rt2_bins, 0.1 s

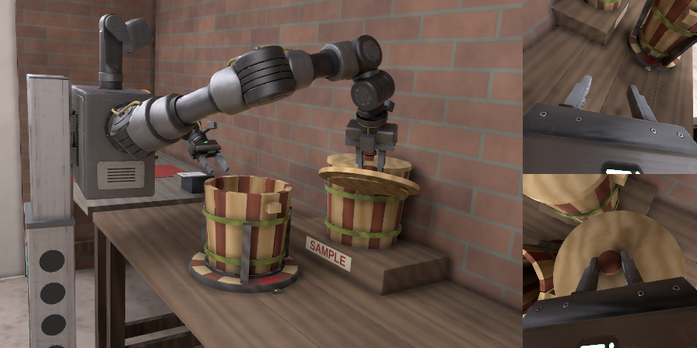R 570 -503 1099, 30 29 -91, 66 -75 -2, 37. L 440 161 976, 28 -76 -59, -94 -35 0, 62. Base. Camera -197 -1457 1311, 44 88 -20, 90 -43 6

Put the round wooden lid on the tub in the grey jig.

0 114 145 128 134 127 144 192 128 128 128 128 128 128 112 128 128 128
